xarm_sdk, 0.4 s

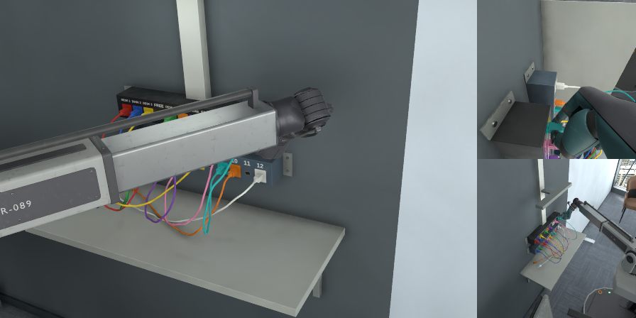R 806 -241 270, 53 84 -5, -21 7 -97, 0, tips 9 42 120, 16 63 122, 7 33 70, -8 29 64, -17 31 56. Base. Camera -253 -810 820, 76 46 -46, 49 -87 -5
arm.set_servo_cartesian([806.3, -240.8, 269.8, -93.1, 12.5, -33.0])
arm.set_gripper_position(0)
arm.move_thumb(9.5, 42.0, 119.8)
arm.move_index(15.6, 63.2, 122.4)
arm.move_middle(7.1, 32.6, 69.8)
arm.move_ring(-7.7, 28.7, 63.5)
arm.move_little(-17.1, 30.9, 56.4)
base.move(0.0, 0.0, 0.0)

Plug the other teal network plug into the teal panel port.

arm.set_servo_cartesian([803.0, -238.3, 267.7, -90.5, 5.3, -33.0])
arm.move_thumb(14.6, 58.4, 112.3)
arm.move_index(19.1, 43.1, 115.9)
arm.move_middle(7.1, 32.5, 69.9)
arm.move_ring(-8.5, 29.0, 62.1)
arm.move_little(-16.7, 31.1, 57.0)
base.move(0.2, 0.1, 0.0)
